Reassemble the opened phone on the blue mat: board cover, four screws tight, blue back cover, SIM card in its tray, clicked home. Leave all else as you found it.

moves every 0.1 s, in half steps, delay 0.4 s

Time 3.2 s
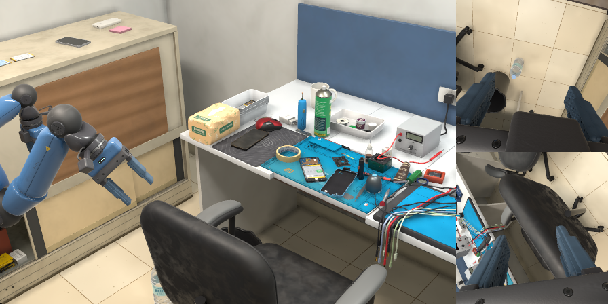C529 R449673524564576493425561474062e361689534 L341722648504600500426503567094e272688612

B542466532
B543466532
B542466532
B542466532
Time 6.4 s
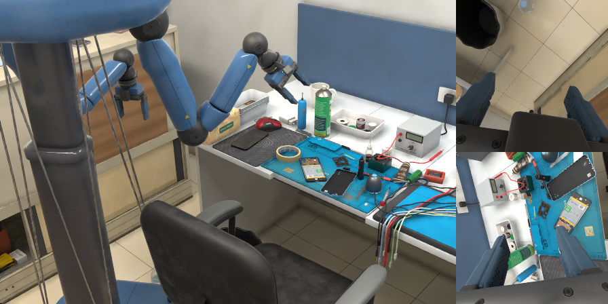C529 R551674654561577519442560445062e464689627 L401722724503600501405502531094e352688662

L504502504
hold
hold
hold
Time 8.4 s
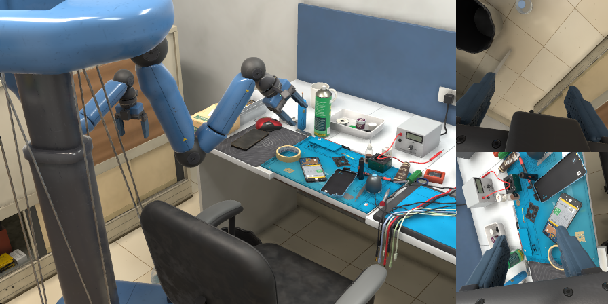C529 R549695653561576519442560446062e462710626 L400743723503600502405503531094e351708661

R500540500e500540500 L500540500e500540500
R500540500e500540500 L500540500e500540500
R500540500e500540500 L500540500e500540500
R500538500e500540500 L500538500e500540500
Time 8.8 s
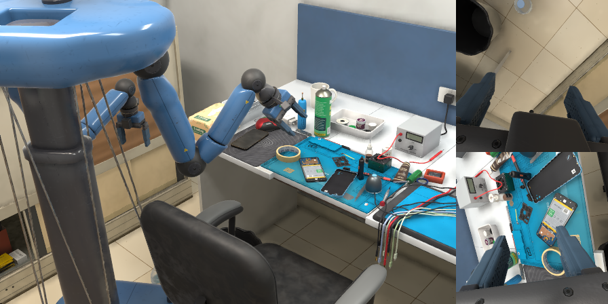C529 R549704653561576519442560446062e463718626 L400752723503600502405503531094e351717661

R500536500e501540501 L500536500e500540500
R500538500e500540500 L500540500e500540500
R500538500e500540500 L500538500e500540500
R499538499e500540500 L500536500e500540500
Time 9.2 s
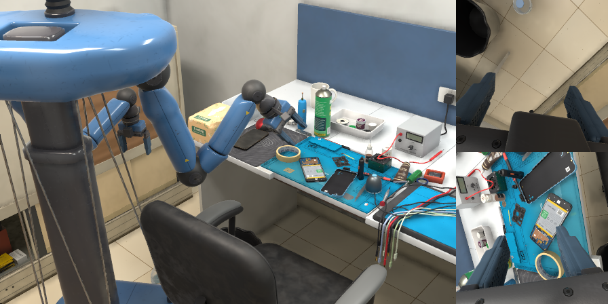C529 R549713653561576519442560446062e462727626 L400761723503600502405503531094e351726661

R499536499e504540501 L500534500e501540501
R500530500e510538504 L500530500e503540503
R500518500e508528503 L500520500e501530501
R500508500
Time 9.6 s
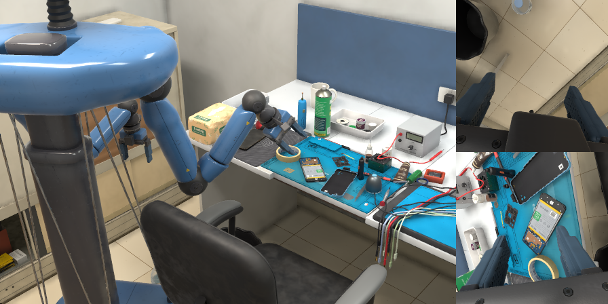C529 R549721653561576519442561446062e463736626 L400770723503600502405503531094e351735661

L499502499
hold
hold
hold
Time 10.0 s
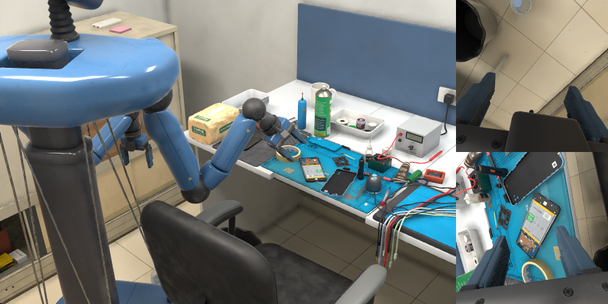C529 R549726653561576519442560446062e464742627 L400774723503600502405503531094e352741662

R532518522503510517500
R566534544503520534500
R580540553502522540500
R577540550502524540500
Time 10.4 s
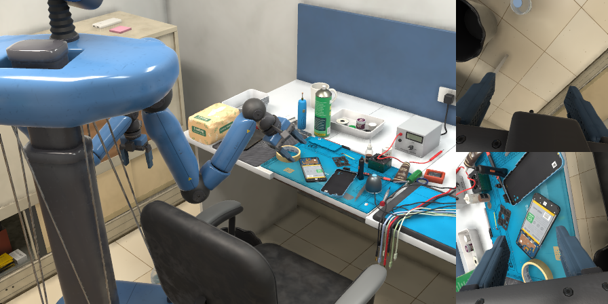C529 R549726653561576519442560446062e464742626 L400774723503600502405503531094e351741662

R574536550501526538500
R573534549498526535500
R569530547498524533500
R562528543497522528500
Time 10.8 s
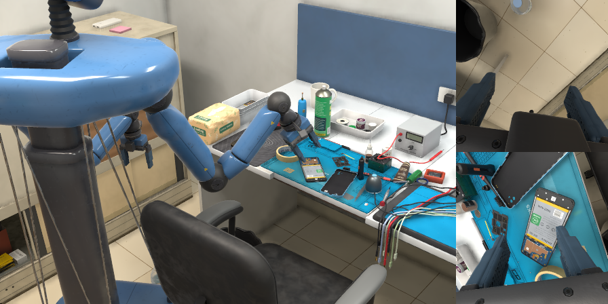C529 R565734663541591513419542458062e484732635 L400774723503600502405503531094e351741661

R552524536496518524500
R541518527496514518500 L500500500
R531512520497512514500
R530512519498512513500
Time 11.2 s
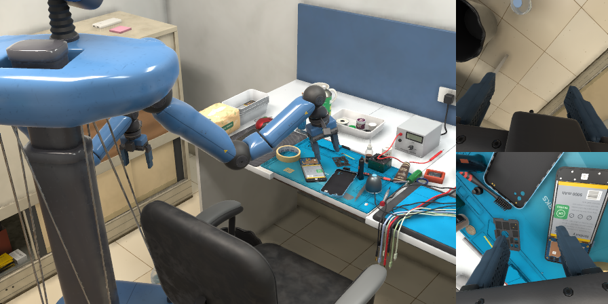C529 R580742674518598505405519474062e502716644 L400774723503600502405503531094e351741661

R531512520498510513500
R525510517497508511500
R511506509497506506500
hold
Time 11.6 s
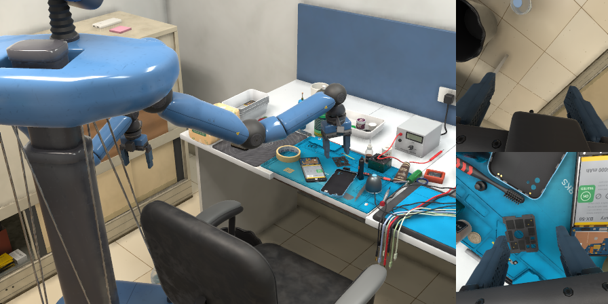C529 R588745679505600501402505483062e513701649 L400774723503600502405503531094e351741662

hold
R500512500501500499497
R500526500
R500528500
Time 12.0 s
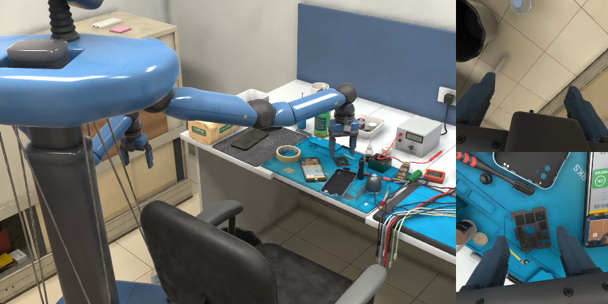C529 R591747681500600499401500488062e518689651 L400774723503600502405503531094e351741662

R500524500500498500500
R500518500
R499512499
hold
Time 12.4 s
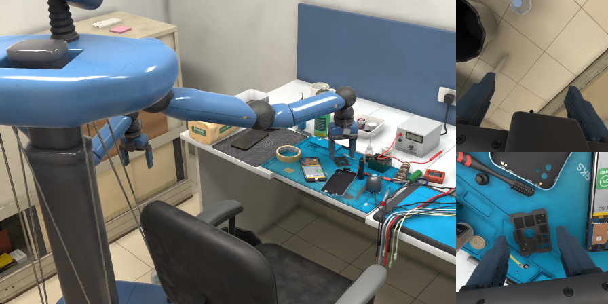C529 R591751681500600500401500488062e518690651 L400774723503600502405503531094e351741662

R500502500
hold
R500500500500500500497
hold
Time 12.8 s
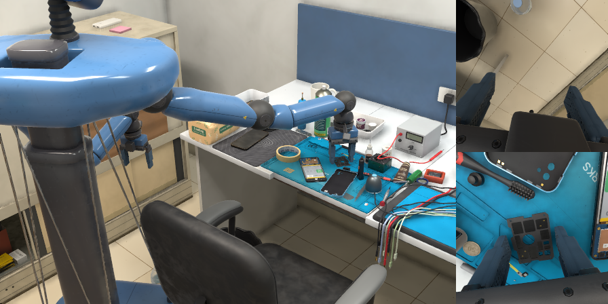C529 R591754681500600500401500487059e518690651 L400774723503600502405503531094e351741662

hold
hold
R500500500500500500497
hold
R499500499500500500497
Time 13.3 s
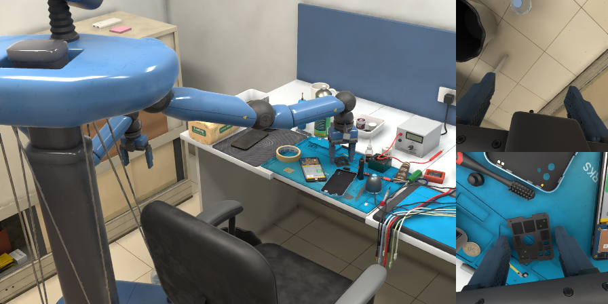C529 R592754681500600500401500487056e518690651 L400774723503600502405503531094e351741662

hold
R500500500500500500497
hold
hold
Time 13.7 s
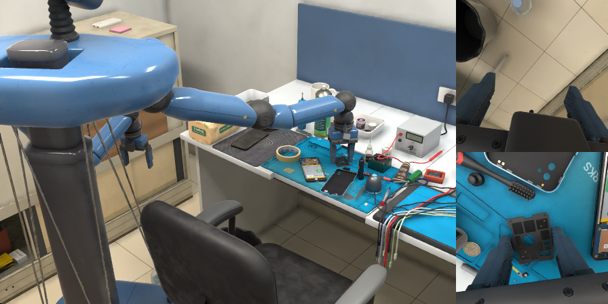C529 R592754681500600500401500487050e518690651 L400774723503600502405503531094e351741662

hold
hold
hold
R500486500
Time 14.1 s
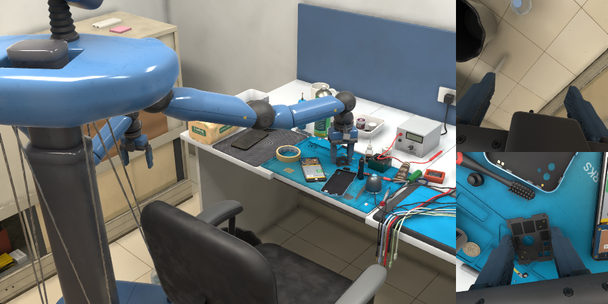C529 R592754681500600500401500487048e518690651 L400774723503600502405503531094e351741662

R500474500
R499472499
R499474499
R500484500
R500492500
hold
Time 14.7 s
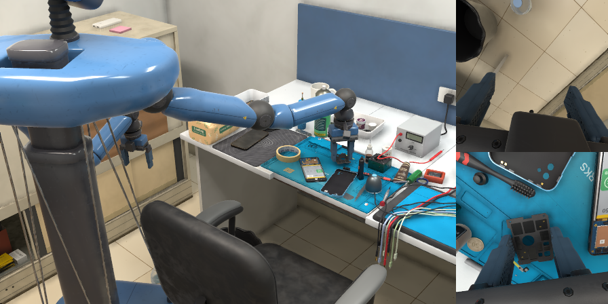C529 R591750681500600500401500487048e517690651 L400774723503600502405503531094e351741662

R500500500
hold
R500498500 L500498500
R500490500e500492500 L500490500e500492500
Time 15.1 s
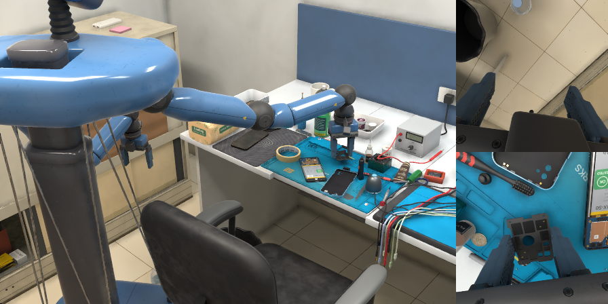C529 R592748681500600500401500487048e517690651 L400774723503600502405503531094e351741662

R500476500e500478500 L500476500e500476500
R500460500e500464500 L500460500e500462500
R499448499e500458500 L500450500e501458501
R499448499e500460500 L500450500e501458501
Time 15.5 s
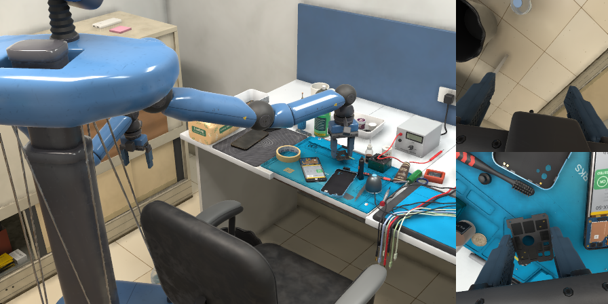C529 R592747681500600500401500487048e517690651 L400774723503600502405503531094e351740662

R499456499e500460500 L500454500e501460501
R500460500e500460500 L499460499e500460500
R500462500e500460500 L499462499e499460499
R500462500e500460500 L500462500e499460499
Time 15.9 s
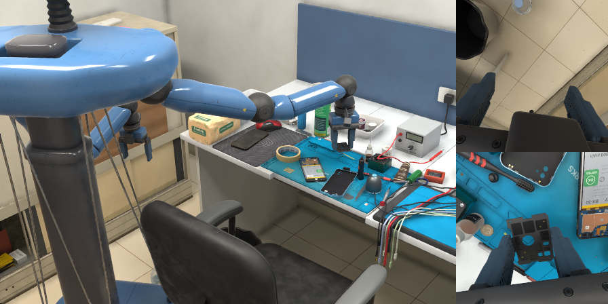C529 R592737681500600500401500487048e517681651 L400763723503600502405503531094e352732662

R500470500e500460500 L500470500e499460499
R500484500e500472500 L500484500e497474497
hold
hold
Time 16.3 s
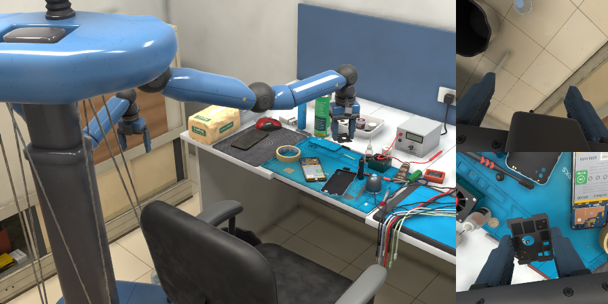C529 R592728681500600500401500487048e517672651 L400755723503600502405503531094e352723662

R500498500
hold
R499498499500502500500
R483510500500530500500
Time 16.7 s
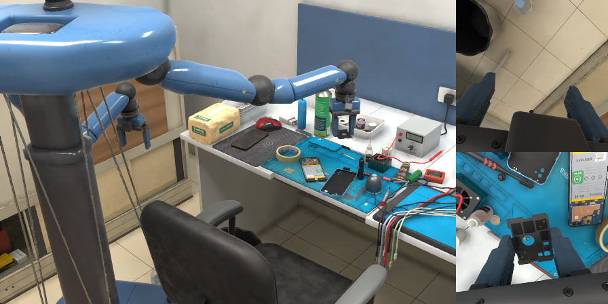C529 R592726681500600500401500487048e517669651 L400753723503600502405503531094e351719662

R462526501500564500500
R449536502500582500500
R448536504500586500500
R449534502501586501500
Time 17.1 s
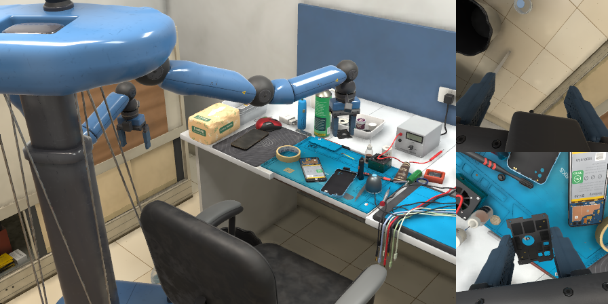C529 R590727681500600500400500496048e516671651 L400753723503600502405503531094e351719662

R450534501501586501500
R449536500500586500500
R449536502500586500500
R448536504500586500500
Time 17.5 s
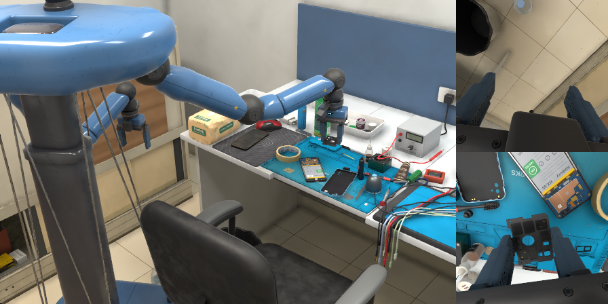C529 R579735682500600500418500557048e507687649 L400753723503600502405503531094e351719662

R450534501499584501500
R467522501500556503500
R487508501501522501500
hold
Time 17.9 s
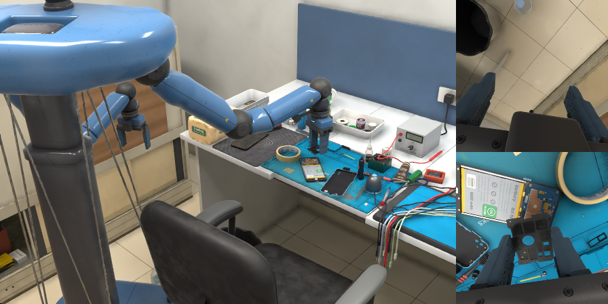C529 R568743682501600500469500595048e497698647 L400753723503600502405503531094e351719662

hold
hold
hold
R500510500
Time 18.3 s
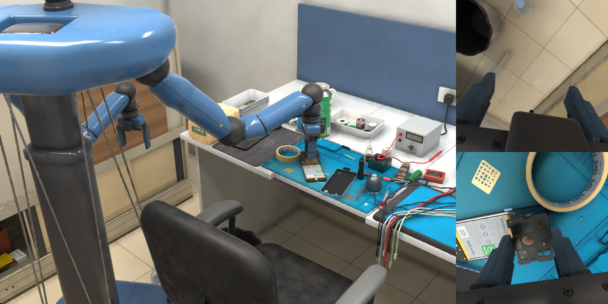C529 R563746682500600500495500600048e494701647 L400753723503600502405503531094e351719662

R499520499
R497524500
R497522500
R500514500
R500504500
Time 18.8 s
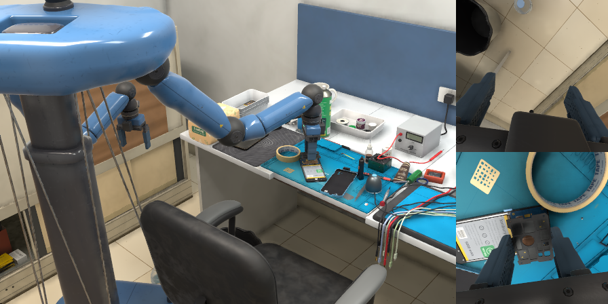C529 R563748682500600500494500600048e493701646 L400753723503600502405503531094e351719662

hold
hold
R500498500
R500496500
